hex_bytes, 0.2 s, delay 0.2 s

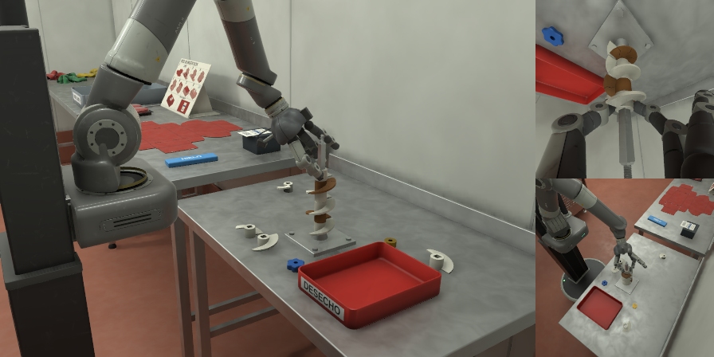R 128 401 1221, 57 82 -11, 29 -8 95, 26, tips 0 -26 175, 30 116 164, 0 23 177, -30 117 163. Camera 610, 0 33 94, 100 1 0

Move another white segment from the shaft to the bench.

73381C6E1800800800ED88008008008007CA8258008008008007C8822
